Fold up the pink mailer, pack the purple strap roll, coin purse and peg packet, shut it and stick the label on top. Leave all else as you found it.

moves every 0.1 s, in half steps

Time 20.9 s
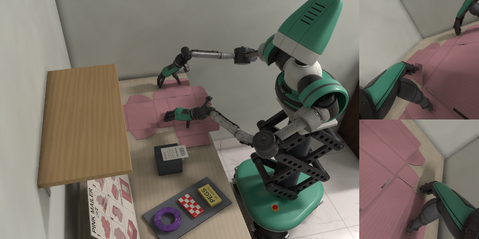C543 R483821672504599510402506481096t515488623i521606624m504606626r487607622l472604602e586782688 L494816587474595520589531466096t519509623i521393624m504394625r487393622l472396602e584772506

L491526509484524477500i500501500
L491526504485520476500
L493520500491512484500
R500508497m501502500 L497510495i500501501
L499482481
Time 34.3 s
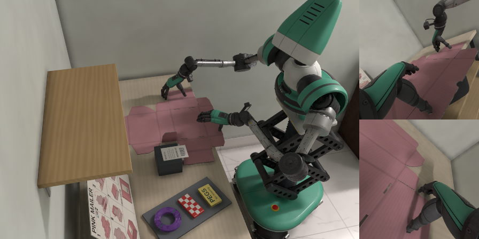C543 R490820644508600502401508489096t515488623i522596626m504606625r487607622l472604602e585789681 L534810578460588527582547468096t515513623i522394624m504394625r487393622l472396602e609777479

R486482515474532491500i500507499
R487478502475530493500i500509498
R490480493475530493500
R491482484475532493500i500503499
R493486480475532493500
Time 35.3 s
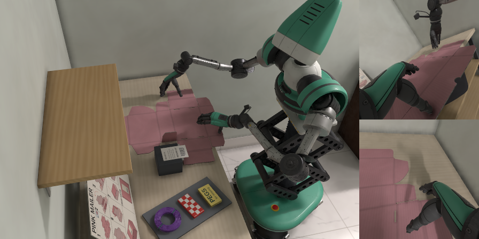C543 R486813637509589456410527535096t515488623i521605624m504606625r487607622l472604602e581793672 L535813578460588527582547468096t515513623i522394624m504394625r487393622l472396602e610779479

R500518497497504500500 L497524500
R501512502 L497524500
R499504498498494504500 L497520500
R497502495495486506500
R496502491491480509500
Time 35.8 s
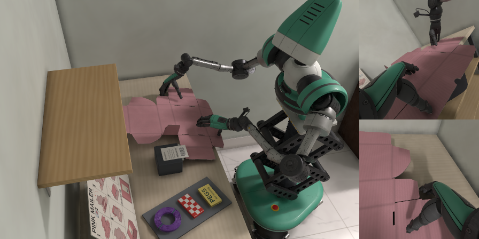C543 R485815636509588453408526530096t515488623i521605624m504606625r487607622l472604602e582794672 L534818578461588527582547467096t515512623i522394624m504394625r487393622l472396602e611781480

R495502489490478510500 Lt499499500
R496504491493480515500
R498506494497486520500 L500500500
R502510496499492526500 L499496498
R502510496498496528500 L497494500
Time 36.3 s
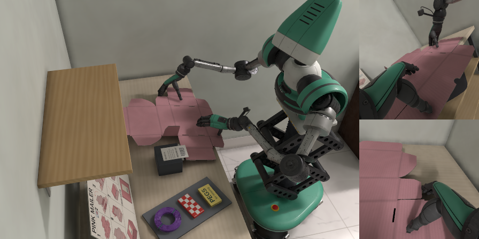C543 R484817634504586450402514517096t515488623i521606624m504606625r487607622l472604602e586796673 L534817578461588527582547467096t515512623i522394624m504394625r487393622l472396602e611780480

R503512498498496528500
R502508496499494526500 L500496500
R504508495499492523500
R503508493499492523500
R503508493499490523500 Lt498498500
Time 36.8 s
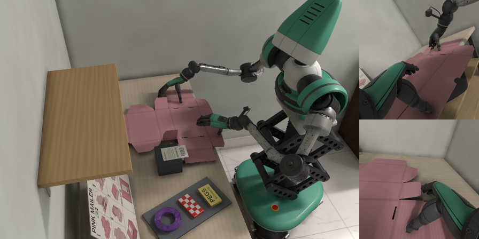C543 R484819633486584448401490511096t515488623i521606624m504606625r487607622l472604602e595801674 L534816578461588527582547468096t516513623i522394624m504394625r487393622l472396602e611780480

R504506492502488523500 Lt498497500
R504506492505488524500
R506506491505488524500 Lt498496501
R504510492504490519500 L497494500t498495501
L499476498e493484493
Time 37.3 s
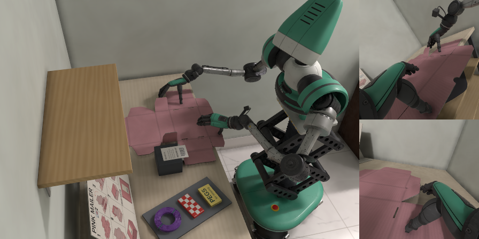C543 R485818632476582448404474502096t518487623i521606624m504606625r487607622l472604602e600802675 L535815578461588527582547467096t515512622i522394624m504394625r487393622l472396602e610780480

L497470475502504496500
Rt495501500i501499500 L496482432505512487500t500499500
Rt494501500 L494494409506514481500t501503500
Rt493502500 L490502414507512483500t501504500
Rt493502500 L489508432508512484500
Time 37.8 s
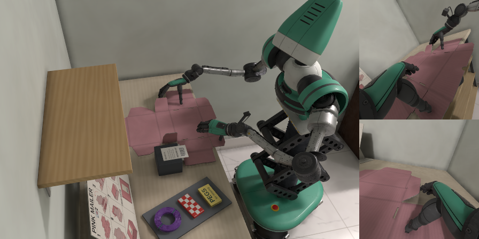C543 R485818632476582448404473501096t518487623i521605624m504606625r487607622l472604602e600802675 L534812562474590534584539462096t514511623i522394624m504394625r487393622l472396602e616766469

Rt493502500i501501500 L488514438507512485500
Rt492502500 L490530451507512483500
R500516497i501499500 L491556474507514478500e463446504
Rt491502500i500498500 L494568495511512477500
Ri500497501 L495542506517496483500
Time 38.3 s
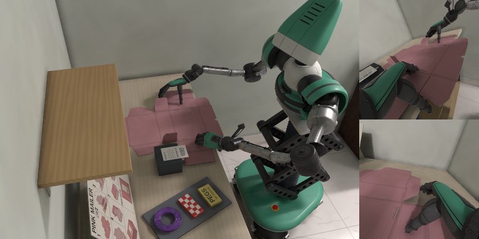C543 R485818632476582448404473502096t517487623i521604624m504606625r487607622l472604602e601802675 L533823555492590543585529456096t515512623i522394624m504394625r488393621l472396602e612753467

Rt491502500i500496501 L499514508522482487500
Rt490503500i500496501 L503500508520478483500
R501514494503496505500t489503500i500495501 L500492507517482476500
R500512490510486510500 L496486508512484469500t503500500r498503501
R502510486517478517500i501496501 L494484509511486463500
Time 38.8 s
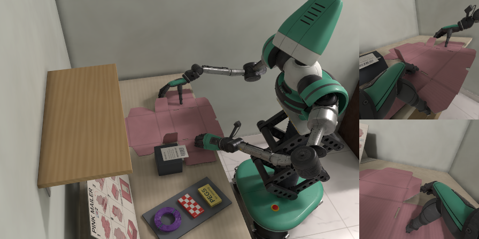C543 R485817631476583449405470496096t516487623i520600625m504606625r487607622l472604602e600801676 L533821556499583556594519473096t511514622i522394624m504394625r489392621l472396602e613757468

R504510482521474519500i501496501 L494484509509486461500t505499501r497503501
R506510481522474521500i501496501 L493486510507482461500t506498501r497503501
R506510481522474521500t489502499i501496501 L491488511503478463500t506498501
R504512482523474518500i500497501 L490490514500476466500r496504501
R504514482522472517500i500497501 L490492517497474468500t505496501
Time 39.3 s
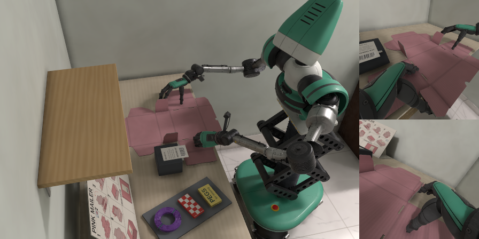C543 R487815626474588460413460470096t515488623i521595627m504606625r487607622l472604602e599798680 L531816559513578561599493489096t516514622i522394624m504394625r489392621l472396602e608753470

R504516482522470514500t490502499 L489494520491470470500t503496501r496504502
R504518482521468509500t489502499 L489498520485468472500t502497501r496504502e463486524
R504520482521466505500i501500500 L489500520484468474500t501498501
R503522483520466501500 L488504521484468477500r495505501
R503524483519468496500t492501499i501501500 L488506521482466478500t500498500
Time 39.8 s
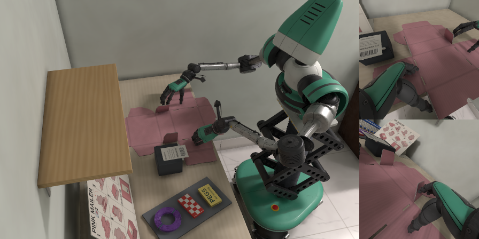C543 R489816622480593470427465442096t511489623i521594627m504606625r487607622l472604602e593793683 L528814564512582555596475516096t517511623i522394624m504394625r489393621l472396602e599750475

R501526484519470492500t493501499i501501500 L488508521482464481500r494504501
R500526486521472488500t494501500i501501500 L489510520481464484500
R499528488522474482500t496501500 L492514520480464489500
R499526491520480483500i500501500 L492518520479466495500t501498500r494502501
R499520496510488490500t498501500 L494520519477466502500r494502501e459498553
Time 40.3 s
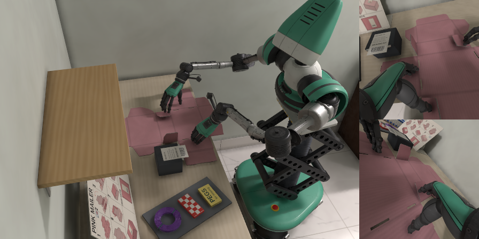C543 R490820619496599485437486424096t511488623i521597627m504606625r487607622l472604602e582788679 L525814568503590543585475546096t516509623i522394624m504394625r488395622l472396602e589748485

R500506503t499501500i500501499 L494524516477468506500e461498555
R498478518i500502499 L499526516476472512500r494501501
R494448536t500501500i500502499 L499526513479478512500r495500501
R489426554t503499500i500499501 L500520507487486506500r495499501
R491432556t504498500i500504499 L502512499500494497500r496499500
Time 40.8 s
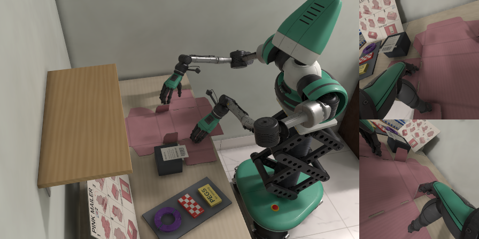C543 R489809627496599484438485423096t512489623i521599626m504606625r487607622l472604602e580784682 L523817571488596526578493563096t516509623i522394624m504394625r486395623l472396602e581748498

R492460537t504498500i500506499 L501504492515502487500r496499500
Ri500507498 L501498487524508478500r496499499
L502496486526512474500t500499500r497498500
L504498485525518477500
L506500484523522481500r497498500
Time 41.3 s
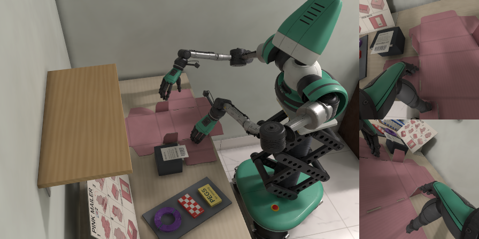C543 R488806630497599484438485423096t515487623i521606624m504606625r487607622l472604602e579782683 L524815569504592539581474553096t516508623i522394624m504394625r487395622l472396602e585747490

L507502483522526482500t499500500
L508504484520528486500t499503500r497497499
L511506485517530490500t499504500e524506471
L514508485514532495500
L514510485510534500500t500502500r498496499
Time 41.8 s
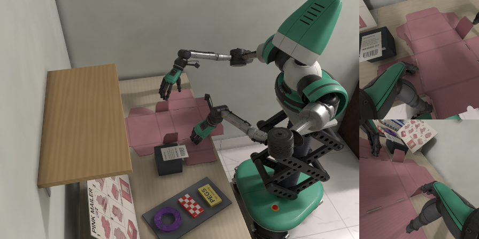C543 R488806630497599484438485423096t515487623i521606624m504606625r487607622l472604602e579782683 L527812565522585547590463524096t515511623i522394624m504394625r486394622l472396602e591748483

L514512485510534503500
L514512485510530503500
hold
L506512498503506498500
hold
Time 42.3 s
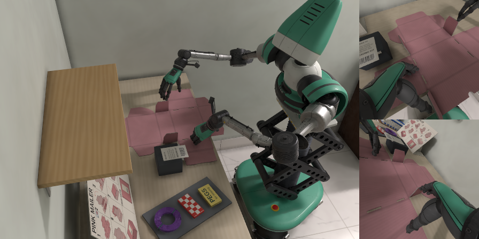C543 R488806630497599484438485423096t515487623i521606624m504606625r487607622l472604602e579782683 L528813563526585546594467507096t515512623i522394624m504394625r487393622l472396602e595749479

Lr498497499
hold
L504510499
Lr499497500
hold
R497502500
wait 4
R500502500 Lr498497499
hold
hold
L504510502
hold
hold
Ri501499500
